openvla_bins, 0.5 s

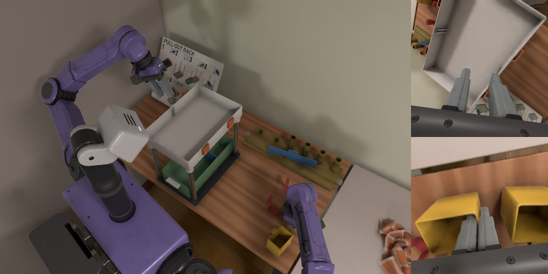R 314 316 1183, 6 63 77, -60 64 -48, 7. L -140 -152 1103, 41 63 66, -86 3 51, 30. Base. Camera 1186, -5 -63 -77

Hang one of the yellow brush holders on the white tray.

127 119 117 128 128 128 0 128 128 128 128 128 128 82 128 128 128
